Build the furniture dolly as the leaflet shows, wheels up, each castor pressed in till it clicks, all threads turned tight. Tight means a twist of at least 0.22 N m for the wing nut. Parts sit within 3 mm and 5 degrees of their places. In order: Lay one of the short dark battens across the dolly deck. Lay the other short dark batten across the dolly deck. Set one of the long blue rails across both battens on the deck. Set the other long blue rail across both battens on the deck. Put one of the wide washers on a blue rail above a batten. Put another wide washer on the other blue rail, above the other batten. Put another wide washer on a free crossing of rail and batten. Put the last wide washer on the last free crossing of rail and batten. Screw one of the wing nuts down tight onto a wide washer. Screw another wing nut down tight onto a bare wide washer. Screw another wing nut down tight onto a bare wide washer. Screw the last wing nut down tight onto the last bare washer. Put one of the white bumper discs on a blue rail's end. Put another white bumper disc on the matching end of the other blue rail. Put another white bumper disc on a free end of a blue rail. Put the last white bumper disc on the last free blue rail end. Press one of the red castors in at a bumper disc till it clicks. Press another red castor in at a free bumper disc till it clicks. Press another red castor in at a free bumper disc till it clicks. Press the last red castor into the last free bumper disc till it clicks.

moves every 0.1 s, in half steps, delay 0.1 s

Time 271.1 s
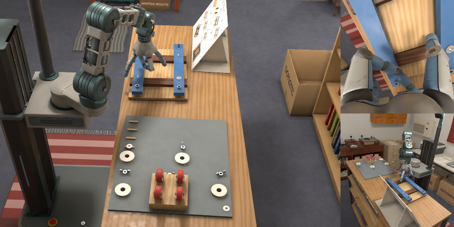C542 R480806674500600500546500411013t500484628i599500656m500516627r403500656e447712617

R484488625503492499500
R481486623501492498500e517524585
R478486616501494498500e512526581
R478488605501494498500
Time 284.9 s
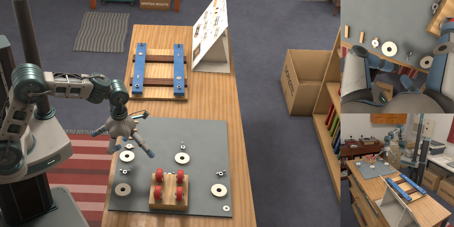C542 R467803542502600500462500408028t500476628i624500638m500523627r376500638e403714517

B519502575
R501502503500498500500 B519502577
B519502577
B520502580
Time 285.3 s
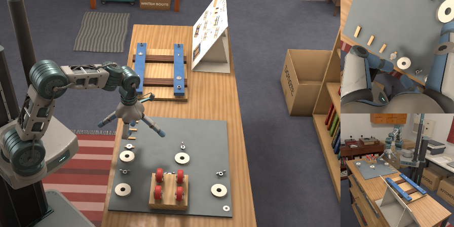C542 R473803564502600500486500401028t500476628i624500638m500523627r376500638e417714524

B520502580
B520502579
B520502578
B519502576
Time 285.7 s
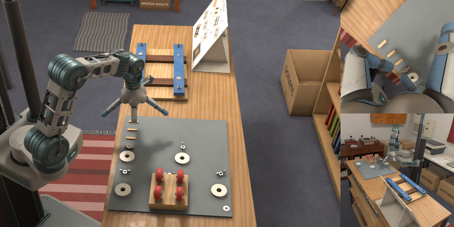C542 R474803586501600500511500401028t500476628i624500638m500523627r376500638e430714534

B518502573
R498502499 B517502569
B516502565
B515502560
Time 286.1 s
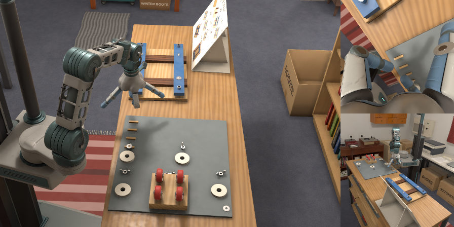C542 R470803606501600501532500405028t500476628i624500638m500523627r376500638e438714545

B513502555
B512502549
B510502542
R501502498 B508501535
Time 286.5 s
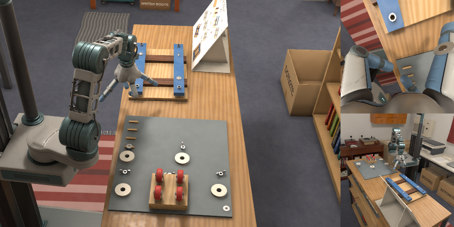C542 R464803619501600501546500411028t500476628i624500638m500523627r376500638e443714554

R501502498 B506501528
B505501522
R500502500500502500500 B503501514
R501502498
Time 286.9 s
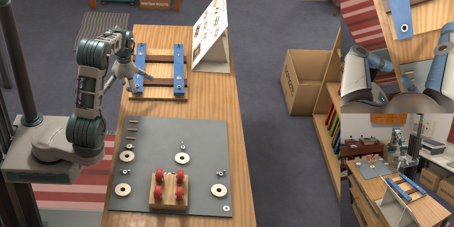C542 R462803624501600501552500414028t500476628i624500638m500523627r376500638e444714558

hold
hold
hold
R511494490500502500500t500497500m500503500 B500500500
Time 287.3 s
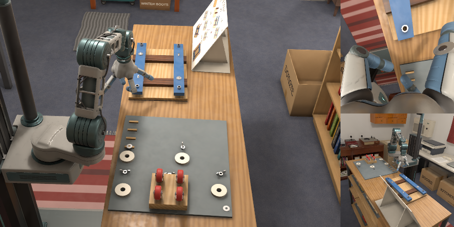C542 R462803624501600501551500414028t500476628i624500638m500523627r376500638e444714558

R525482476500506500500
R551468454500510500500m500503500
R571458434500514500500
R585458419500518500500
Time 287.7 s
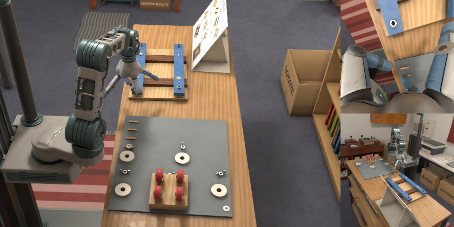C542 R472797615501600501545500411034t500473628i624500638m500526627r376500638e445712550

R589462409499518502500
R589468405499520502500
R590476403500520500500
R590486401500520500500
